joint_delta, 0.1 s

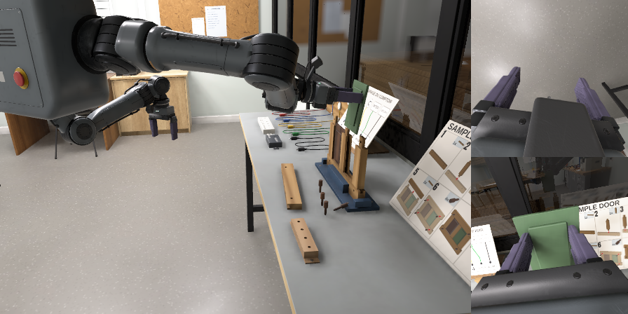R joints 57 84 -85 106 34 -76 -101, 528 -648 336, 55 -82 -15, -83 -55 1, 61. L joints 23 -9 -9 87 -14 -111 25, 533 102 113, 0 0 -100, 0 -100 0, 94. Torso joints 495. Base. Camera -568 -884 578, 80 47 -37, 50 -87 -4

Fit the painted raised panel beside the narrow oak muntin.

R603434330437750513332491 L500500500500500500500500 B500500500
